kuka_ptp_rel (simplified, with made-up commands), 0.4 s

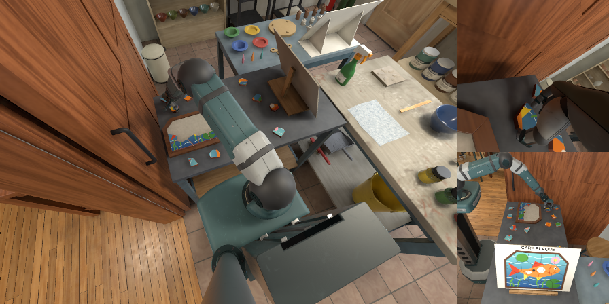R joints -13 65 75 3 -9, 731 168 22, 3 -9 -100, 94 35 0, 35, tips 15 12 124, 15 81 125, 6 44 74. Torso joints 727. Base. Camera -3 149 817, 40 -17 -90, -40 -92 0

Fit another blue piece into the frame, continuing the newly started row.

PTP_REL {A1 0.00, A2 0.72, A3 -0.54, A4 -0.17, A5 0.00}
GRIP(30.7)
SET_thumb({thumb_x -0.2, thumb_y 0.4, thumb_z 0.0})
SET_index({index_x 0.0, index_y -2.0, index_z 0.0})
